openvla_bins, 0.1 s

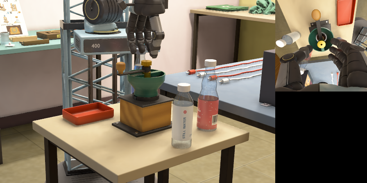R 31 -135 1385, -1 96 28, -43 -26 86, 55, tips 0 -40 176, 30 38 178, 0 38 178, -30 38 178. Camera 1318, 1 -96 -27

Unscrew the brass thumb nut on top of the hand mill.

128 131 129 128 128 128 91 128 129 128 128 126 128 128 126 128 128 126 128
